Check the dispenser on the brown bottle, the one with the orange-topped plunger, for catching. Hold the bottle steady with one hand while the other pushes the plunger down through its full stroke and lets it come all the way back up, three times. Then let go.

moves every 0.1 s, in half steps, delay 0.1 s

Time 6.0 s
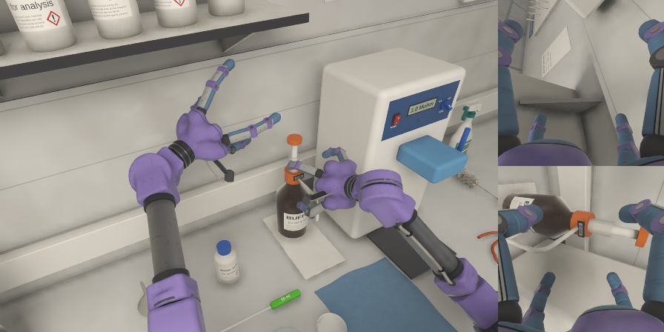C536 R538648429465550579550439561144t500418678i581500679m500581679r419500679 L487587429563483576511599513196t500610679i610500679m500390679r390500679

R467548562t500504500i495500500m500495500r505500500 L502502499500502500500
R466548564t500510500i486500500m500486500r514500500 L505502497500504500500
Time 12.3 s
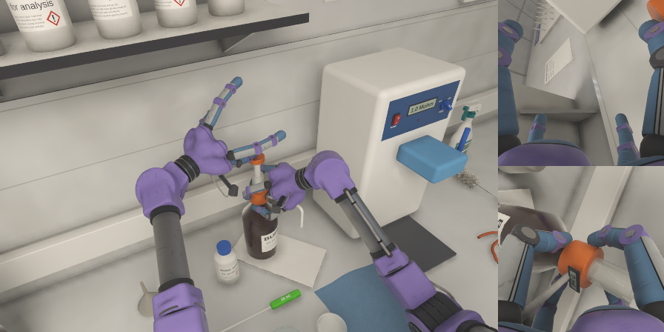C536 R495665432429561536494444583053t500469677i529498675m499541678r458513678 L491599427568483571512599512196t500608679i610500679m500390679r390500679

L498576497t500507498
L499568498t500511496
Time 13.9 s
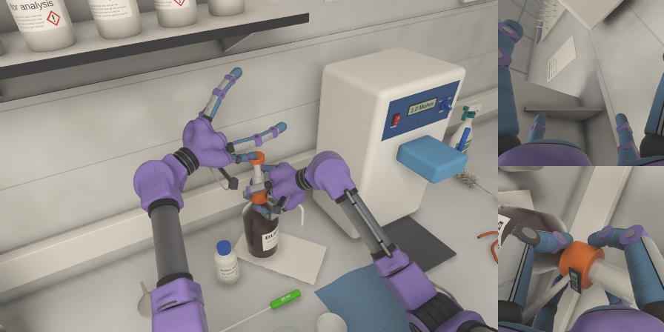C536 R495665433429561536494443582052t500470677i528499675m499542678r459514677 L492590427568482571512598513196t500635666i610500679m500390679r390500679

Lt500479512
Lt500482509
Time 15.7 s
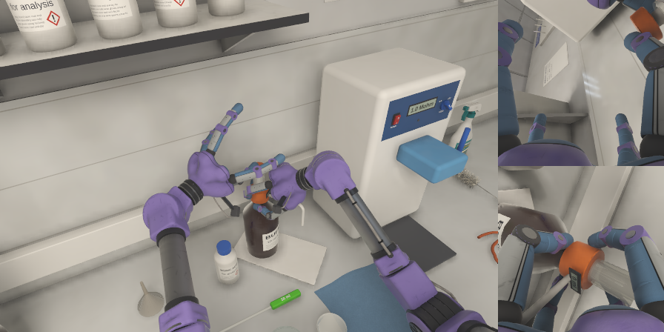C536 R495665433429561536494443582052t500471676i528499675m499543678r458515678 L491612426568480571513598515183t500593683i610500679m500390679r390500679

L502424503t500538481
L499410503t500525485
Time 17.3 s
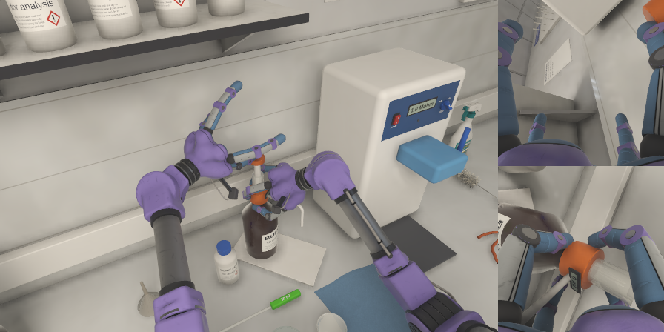C536 R495665432429561536494444582052t500471677i528499675m499543678r458514678 L491600427568483571512598513196t500606680i610500679m500390679r390500679

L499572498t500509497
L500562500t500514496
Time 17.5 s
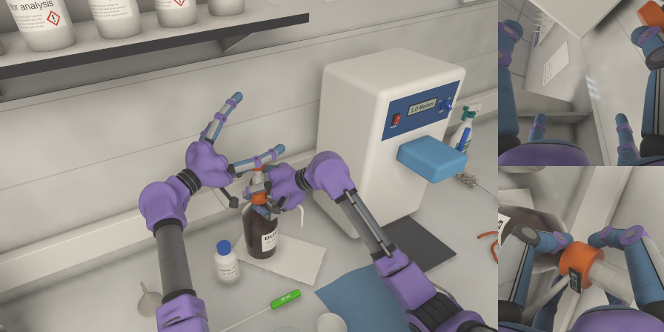C536 R495665432429561536494444582052t500471677i528499675m499543678r458514678 L491607426568482571512598513190t500599682i610500679m500390679r390500679

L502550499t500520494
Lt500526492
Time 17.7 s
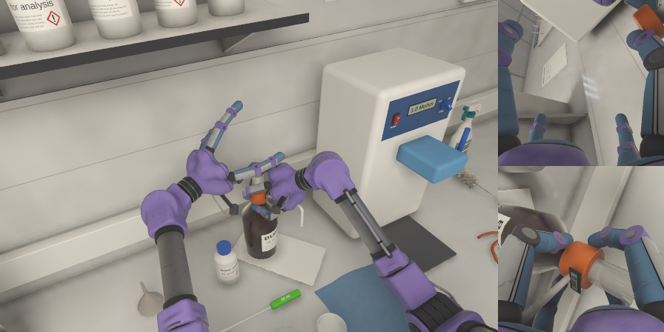C536 R495665432429561536494444582053t500471677i528499675m499543678r458514678 L490612426568482571512598513183t500592684i610500679m500390679r390500679

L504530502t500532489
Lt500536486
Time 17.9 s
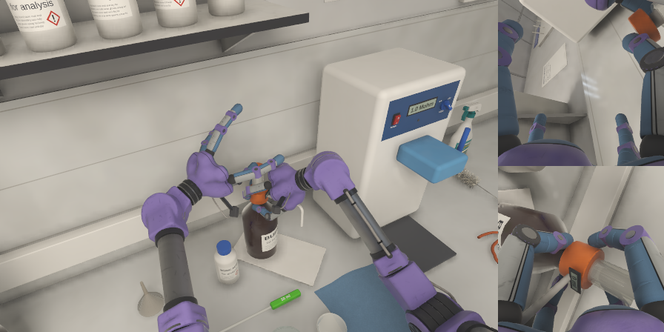C536 R495665432429561536494444582052t500471677i528499675m499543678r458514678 L490613426568482571512598514180t500589685i610500679m500390679r390500679

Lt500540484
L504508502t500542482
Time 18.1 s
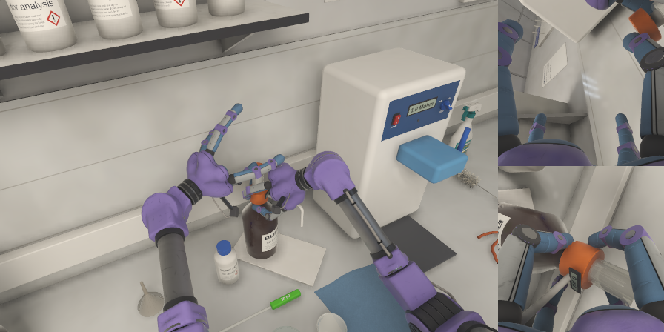C536 R495665432429561536494444582053t500471677i528499675m498543678r458514678 L490612426568481571512598514181t500590684i610500679m500390679r390500679

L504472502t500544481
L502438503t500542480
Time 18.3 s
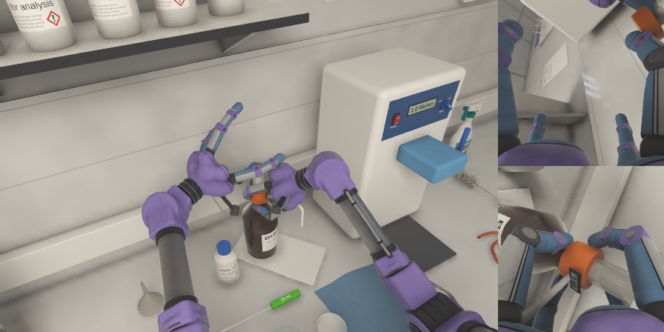C536 R495665433429561536494444582052t500471677i528499675m498543678r458514678 L491611426568481571512598515187t500596683i610500679m500390679r390500679

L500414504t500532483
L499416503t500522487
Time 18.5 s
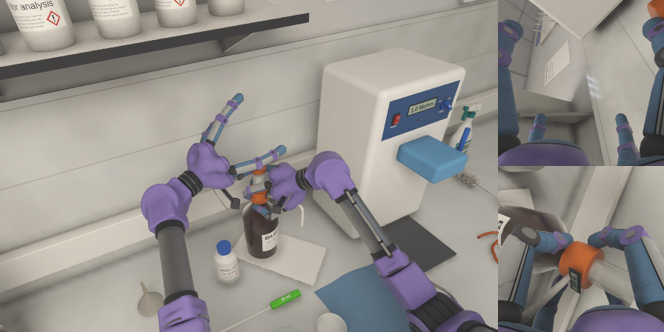C536 R495665433429561536494444582052t500471677i528499675m499543678r458514678 L492604427568481571513598514196t500617675i610500679m500390679r390500679

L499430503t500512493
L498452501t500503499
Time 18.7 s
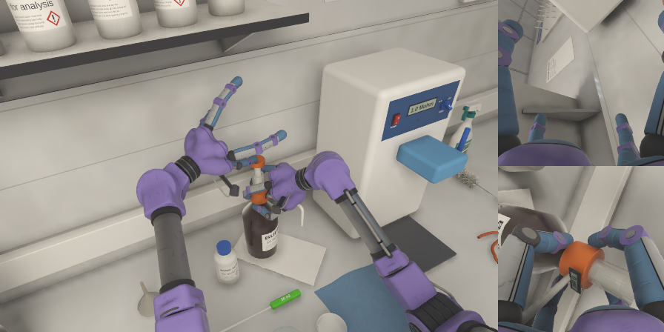C536 R495665433429561536494443582052t500471677i528499675m499543678r458514678 L492594427568481571513598514196t500631668i610500679m500390679r390500679

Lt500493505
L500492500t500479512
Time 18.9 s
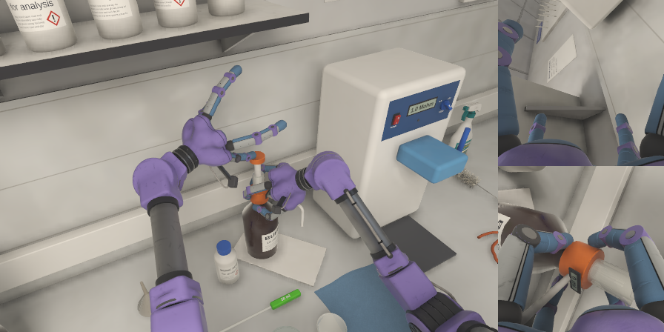C536 R495665432429561536494444582052t500471677i528499675m498543678r458514678 L491589427568482571512598513196t500636665i610500679m500390679r390500679

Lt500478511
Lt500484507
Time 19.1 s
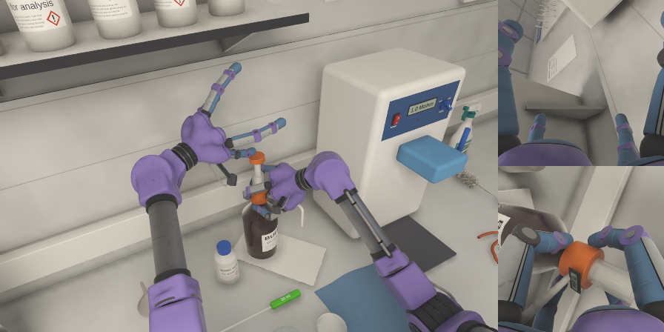C536 R495665432429561536494444582052t500471677i528499675m498543678r458514678 L491589427568483571512599512196t500626671i610500679m500390679r390500679

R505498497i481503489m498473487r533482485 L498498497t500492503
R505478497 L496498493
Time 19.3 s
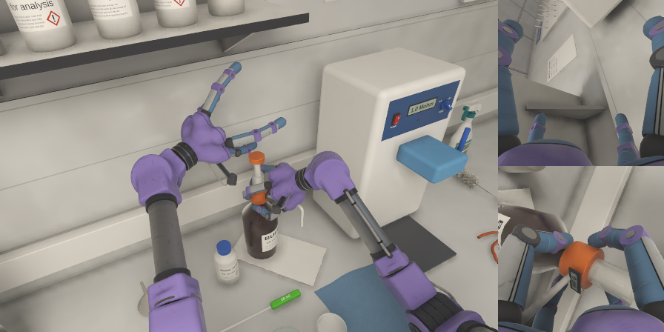C536 R495665432429561536494444582052t500471677i528499675m498543678r458514678 L491588427568483571512599512196t500613678i610500679m500390679r390500679

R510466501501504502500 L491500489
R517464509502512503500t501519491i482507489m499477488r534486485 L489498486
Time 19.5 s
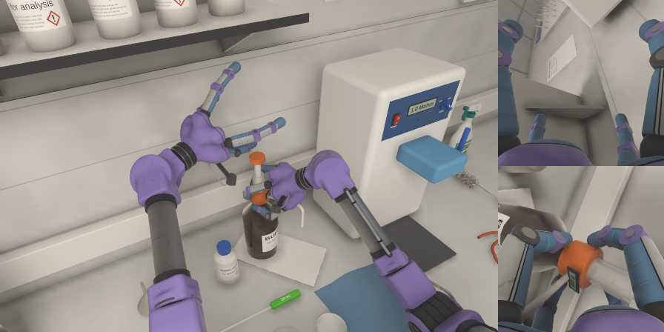C536 R495664432430562536493444583052t500468677i528497675m498540677r458512678 L491588427568483571512599512196t500610679i610500679m500390679r390500679

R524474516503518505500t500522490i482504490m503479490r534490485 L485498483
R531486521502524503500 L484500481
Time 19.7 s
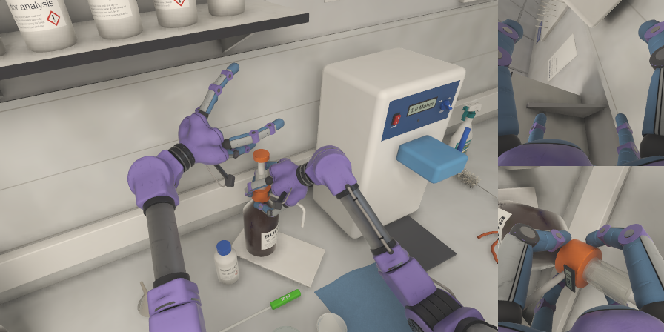C536 R497661433431562538496444583052t500466678i527496674m497538676r457509678 L490588425568483571512599512196t500609679i610500679m500390679r390500679

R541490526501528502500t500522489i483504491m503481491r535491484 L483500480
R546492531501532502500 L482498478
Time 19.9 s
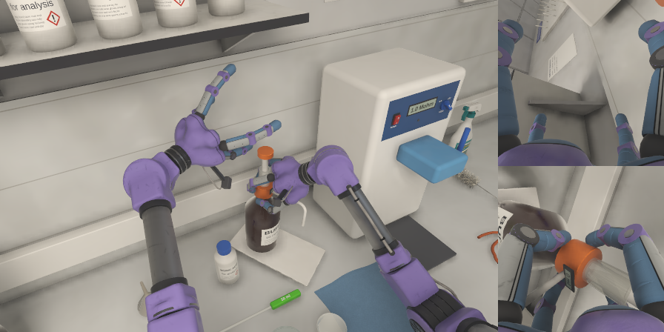C536 R499660436434561544503444583052t500466678i527495674m498538676r457510679 L488588424568483571512599512196t500609679i610500679m500390679r390500679

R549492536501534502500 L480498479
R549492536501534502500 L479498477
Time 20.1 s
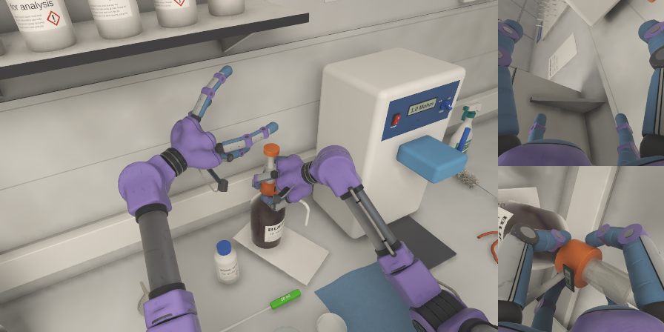C536 R504660440439561551512444582052t500466678i527495674m498538676r457510679 L486588421568483571512599512196t500609679i610500679m500390679r390500679

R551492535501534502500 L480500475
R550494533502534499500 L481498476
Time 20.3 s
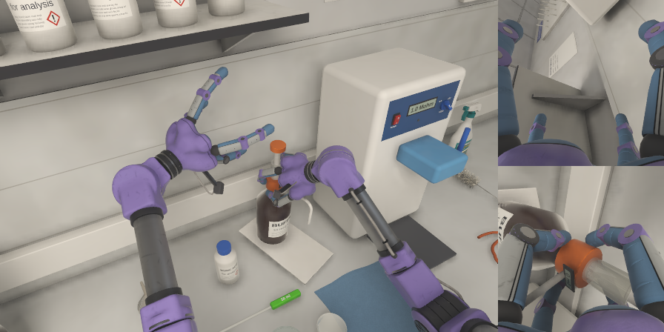C536 R509660444445561558522444580052t500466678i527495674m498538676r458510678 L484588419568483571512599512196t500609679i610500679m500390679r390500679

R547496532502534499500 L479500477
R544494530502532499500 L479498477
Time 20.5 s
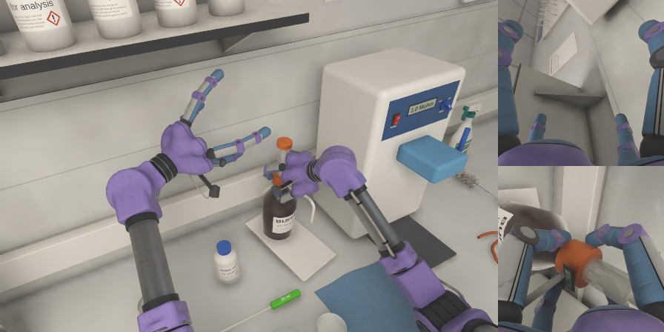C536 R514660448452561564532444577052t500466678i527495674m498538676r458510678 L482588417568483571512599512196t500609679i610500679m500390679r390500679

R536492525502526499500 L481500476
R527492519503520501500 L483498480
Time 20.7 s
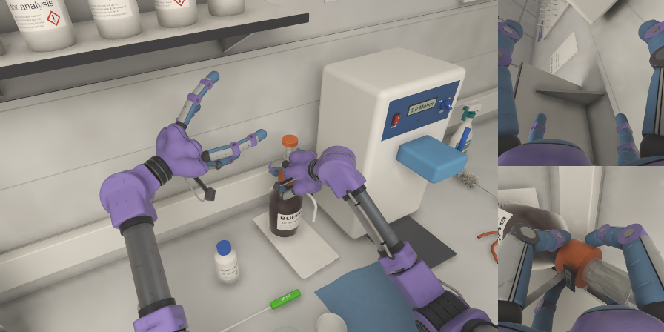C536 R519660452460561569540444573052t500466678i527495674m498538676r458510678 L479588415568483571512599512196t500609679i610500679m500390679r390500679

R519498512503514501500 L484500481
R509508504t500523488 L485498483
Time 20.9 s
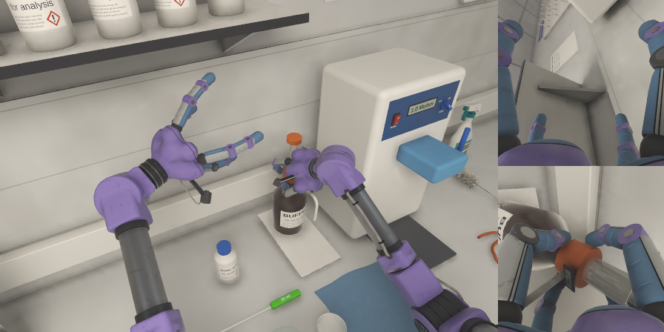C536 R523660455465561571545444569052t500466678i527495674m498538676r458510678 L477588413568483571512599512196t500609679i610500679m500390679r390500679

R503516498 L486498485
R501522495 L490498487
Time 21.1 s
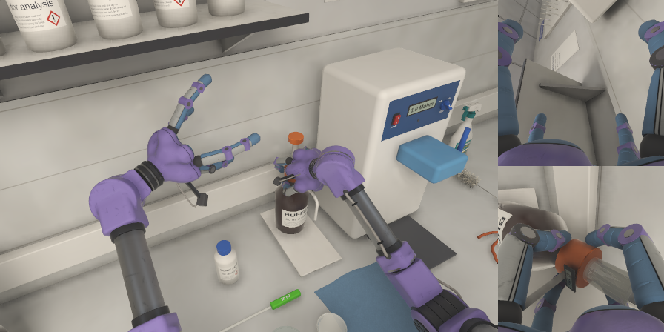C536 R524661456467561573547444568052t500467678i528495675m498539677r458510678 L476588411568483571512599512196t500609679i610500679m500390679r390500679

R501516495 L494500490
R502506496
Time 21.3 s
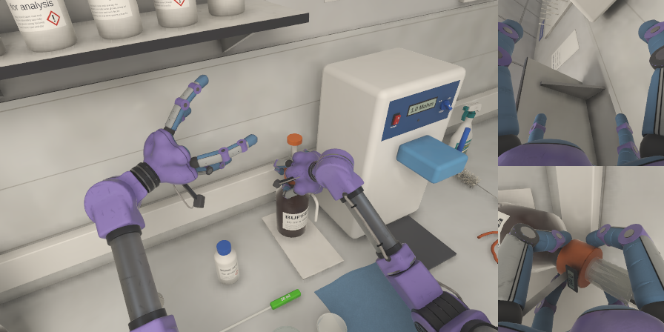C536 R524664455468561572547444568052t500468678i528496675m498540677r458511678 L474588410568483571512599512196t500609679i610500679m500390679r390500679

Ri481504489m501478489r534487485
hold
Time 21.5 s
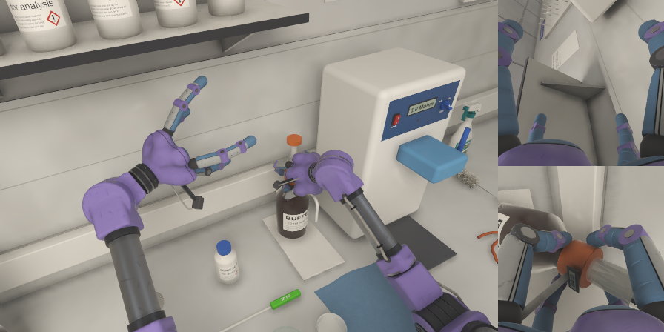C536 R523665455468561572547444568052t500468677i528497675m499540678r458512678 L474588409568483571512599512196t500609679i610500679m500390679r390500679

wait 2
R501506497t500516493i486503492m500482492r526495490
R502504496t500505498i495501498m500494498r509496498
R501500495t500499500i501500500m500501500r499500500
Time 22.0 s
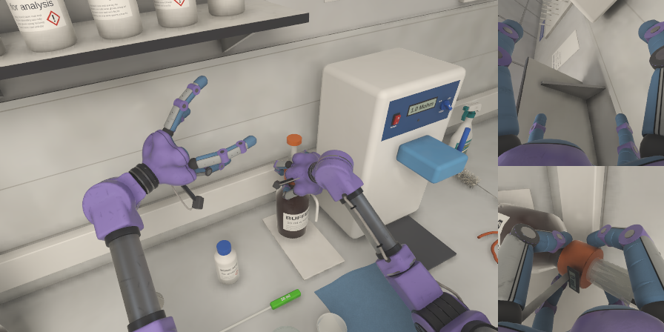C536 R523665456468561572547444568053t500469677i528497675m499541678r458513678 L474588409568483571512599512196t500609679i610500679m500390679r390500679

R503498493t500496500i503499500m500502500r497499500
R503496493t500495500i505500500m500504500r496499500
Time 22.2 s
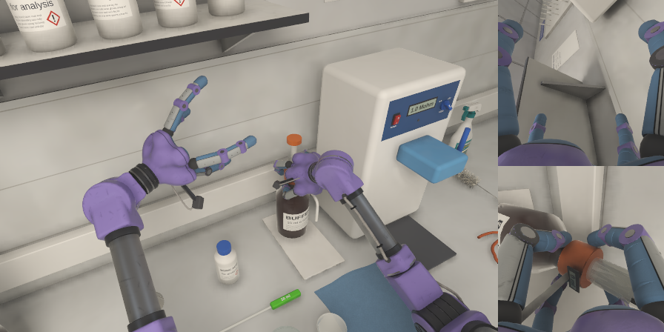C536 R523664456468561573548444568056t500467678i530497676m498543679r456513679 L474588409568483571512599512196t500609679i610500679m500390679r390500679

R505498492t500479501i523502502m501517500r485495500
R503500493t500473500i530503502m502525499r479494499
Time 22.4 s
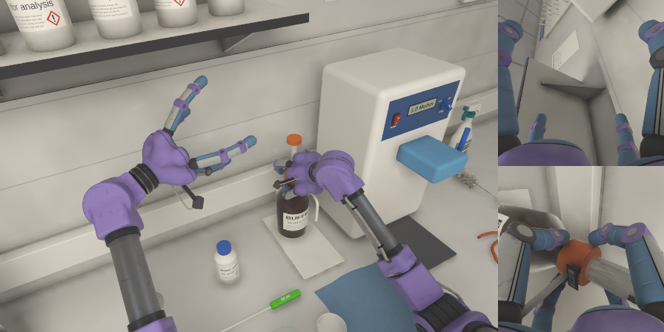C536 R524663455467560573548444568064t500462678i533497676m498546679r452512679 L474588409568483571512599512196t500609679i610500679m500390679r390500679

R503502493t500478500i523502502r481489499
R504498488t500492500i512501501m501506500r495492500
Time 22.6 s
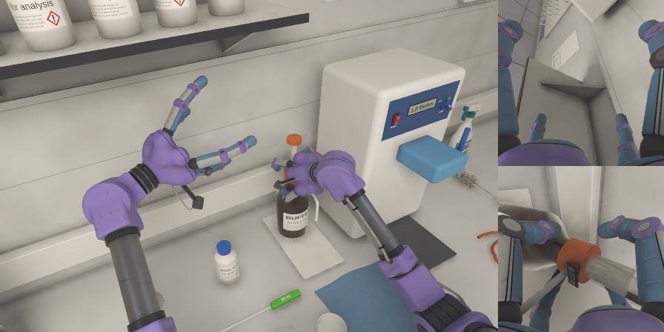C536 R524663455467560573548443567099t500443679i553499678m500562679r439507679 L474588409568483571512599512196t500609679i610500679m500390679r390500679

R511488479i503501501m500495500r504495500
R518474464i501501501m500492501
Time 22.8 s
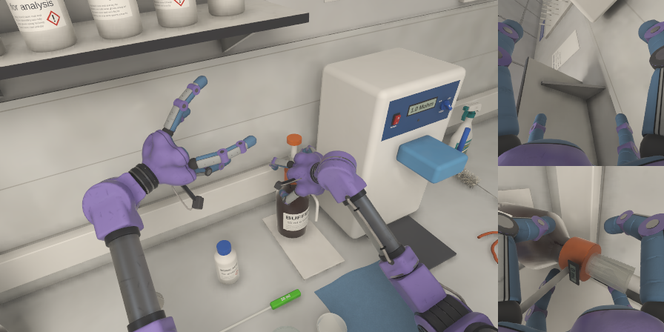C536 R525662453467560573548443567108t500439678i559499678m500566678r435501678 L474588409568483571512599512196t500609679i610500679m500390679r390500679

R523460449t500501500
R528446434r502500500
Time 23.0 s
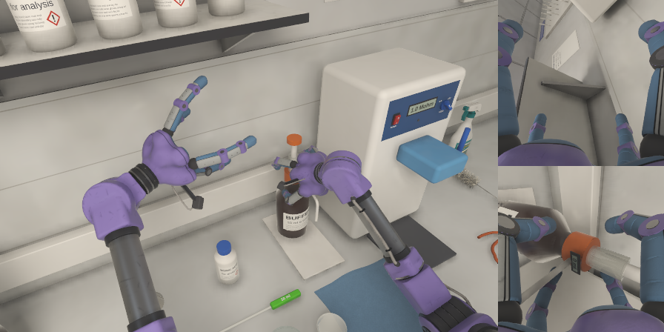C536 R527659449467560573548443567102t500440679i559500679m500561679r439500679 L474588409568483571512599512196t500609679i610500679m500390679r390500679

R533440427
R532442429
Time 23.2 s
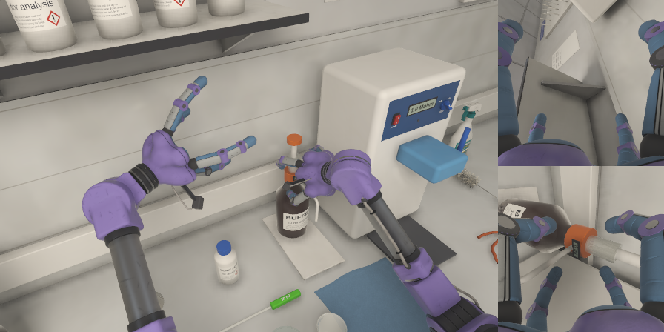C536 R530652441467559574548443567100t500440679i559500679m500560679r439500679 L474588409568483571512599512196t500609679i610500679m500390679r390500679

R528452437
R517470462
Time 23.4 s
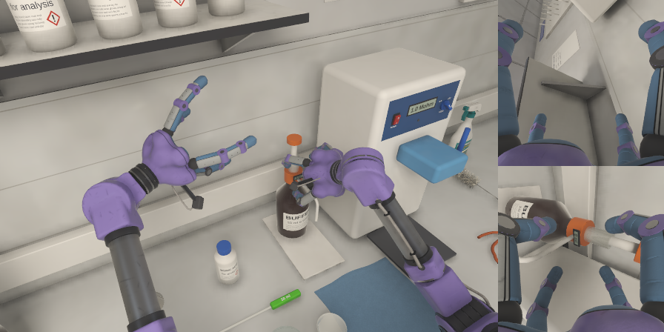C536 R533647434467559574548443567100t500440679i559500679m500560679r440500679 L474588409568483571512599512196t500609679i610500679m500390679r390500679

hold
hold
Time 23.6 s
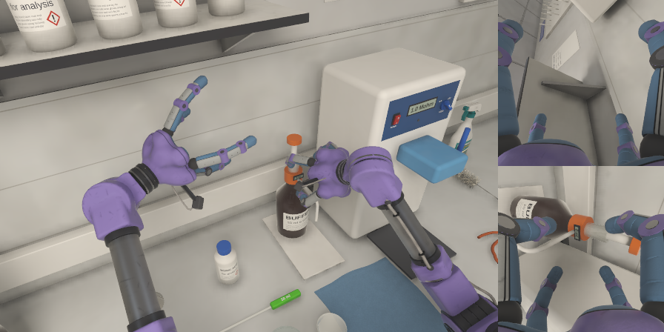C536 R535644430467560574548443567100t500440679i559500679m500560679r440500679 L474588409568483571512599512196t500609679i610500679m500390679r390500679

hold
hold
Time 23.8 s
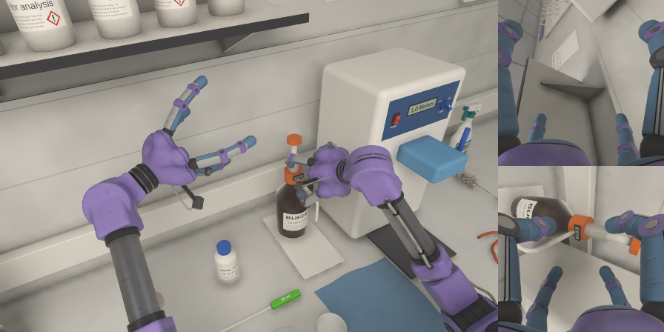C536 R534644431468560573547443567100t500440679i559500679m500560679r440500679 L474588409568483571512599512196t500609679i610500679m500390679r390500679

R500500500
hold
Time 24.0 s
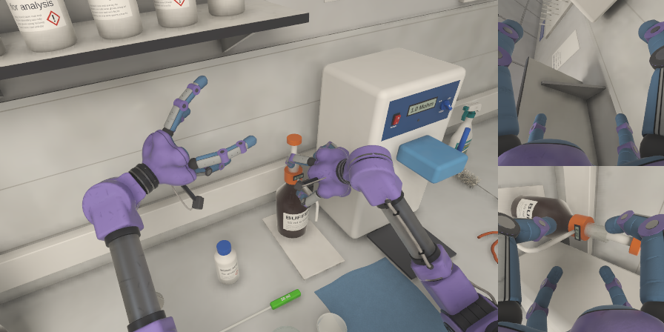C536 R535644431468560573547443567100t500440679i559500679m500560679r440500679 L474588409568483571512599512196t500609679i610500679m500390679r390500679

hold
hold
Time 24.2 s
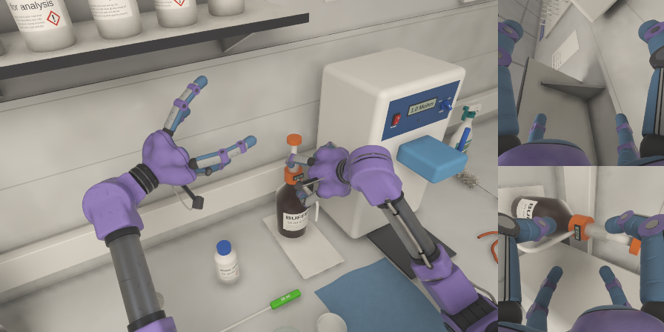C536 R535644431468560573547443567100t500440679i559500679m500560679r440500679 L474588409568483571512599512196t500609679i610500679m500390679r390500679

hold
hold
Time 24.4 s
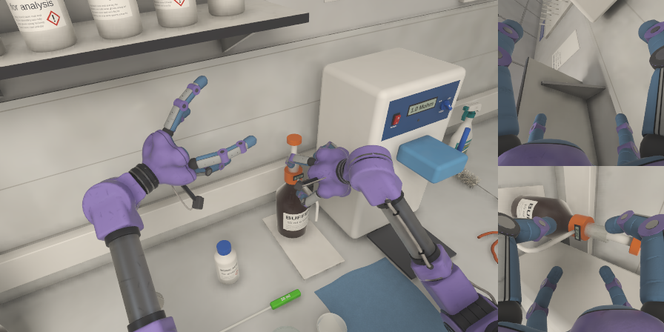C536 R535644431468560573547443567100t500440679i559500679m500560679r440500679 L474588409568483571512599512196t500609679i610500679m500390679r390500679

done
